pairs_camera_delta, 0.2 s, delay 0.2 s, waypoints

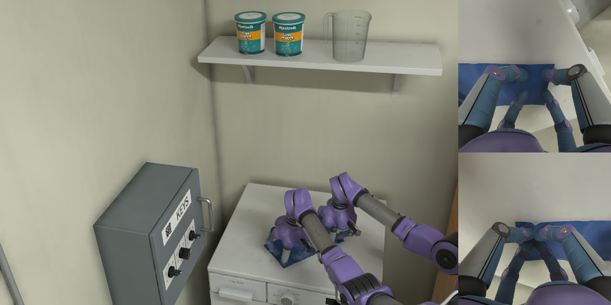R 385 312 1808, 1 74 68, -95 -21 24, 4, tips 0 -14 174, 11 0 172, 0 10 172, -9 -1 172. L 203 364 1739, -8 76 65, -27 61 -75, 43, tips 0 31 179, 31 0 178, 0 -31 179, -31 0 179. Camera 2087, -6 -86 -51

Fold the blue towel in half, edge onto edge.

R: position x=+2 y=+1 z=-2 rotation rx=-0.8 ry=-0.8 rz=+1.4 grip=-4 thumb thumb_x=+0 thumb_y=+8 thumb_z=-5 index index_x=-12 index_y=+0 index_z=-8 middle middle_x=+0 middle_y=-13 middle_z=-8 ring ring_x=+11 ring_y=+1 ring_z=-7 | L: position x=+0 y=+0 z=+0 rotation rx=+0.1 ry=+0.1 rz=-0.2 grip=+2 thumb thumb_x=+0 thumb_y=+2 thumb_z=+1 index index_x=+4 index_y=-1 index_z=+2 middle middle_x=+0 middle_y=+0 middle_z=+0 ring ring_x=-1 ring_y=+0 ring_z=+0
